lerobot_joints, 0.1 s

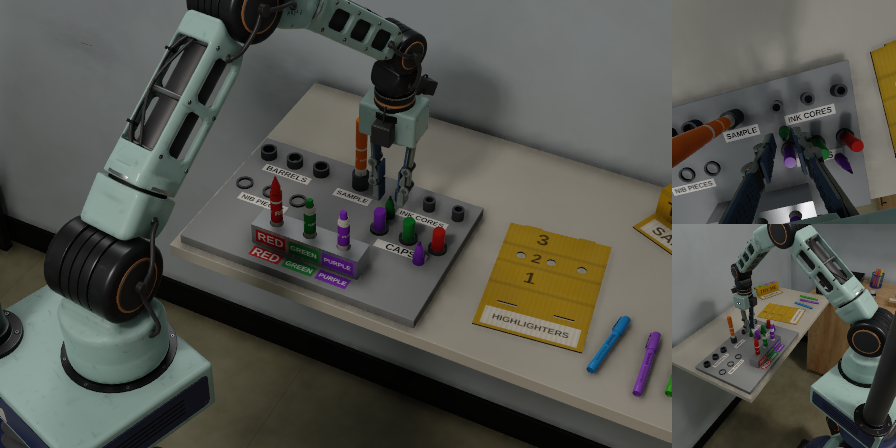R joints -12 44 -11 86 10 50 -22, 595 43 76, 1 0 -100, 32 -95 0, 28. Torso joints 361. Base. Camera -453 -878 1270, 52 52 -67, 71 -70 0
{"j1.pos": -11.8, "j2.pos": 44.0, "j3.pos": -11.2, "j4.pos": 86.3, "j5.pos": 10.3, "j6.pos": 50.0, "j7.pos": -21.6, "grip.pos": 21, "t1.pos": 361.5, "forward.pos": 0.0, "left.pos": 0.0, "turn_left.pos": 0.0}

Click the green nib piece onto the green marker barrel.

{"j1.pos": -11.6, "j2.pos": 45.5, "j3.pos": -10.9, "j4.pos": 86.6, "j5.pos": 10.5, "j6.pos": 48.2, "j7.pos": -21.7, "grip.pos": 21, "t1.pos": 361.5, "forward.pos": 0.0, "left.pos": 0.1, "turn_left.pos": 0.0}
